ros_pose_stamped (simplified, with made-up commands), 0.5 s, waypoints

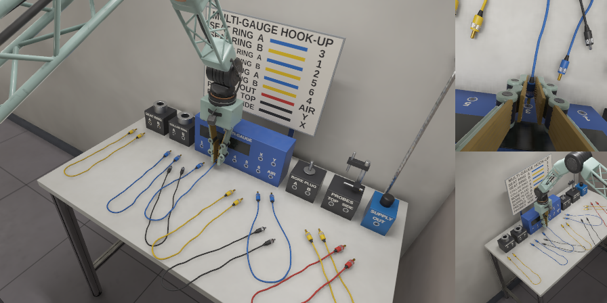R 932 43 55, 0 0 -100, 0 100 0, 13. Base. Camera 193 -384 754, 70 37 -62, 52 -85 8
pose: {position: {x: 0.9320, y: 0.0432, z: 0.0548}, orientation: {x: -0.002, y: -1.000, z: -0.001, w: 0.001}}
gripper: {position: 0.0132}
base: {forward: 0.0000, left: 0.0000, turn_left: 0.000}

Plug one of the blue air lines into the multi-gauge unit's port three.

pose: {position: {x: 0.9505, y: 0.0435, z: 0.0545}, orientation: {x: -0.002, y: -1.000, z: -0.001, w: 0.002}}
gripper: {position: 0.0000}
base: {forward: -0.0002, left: 0.0000, turn_left: 0.000}
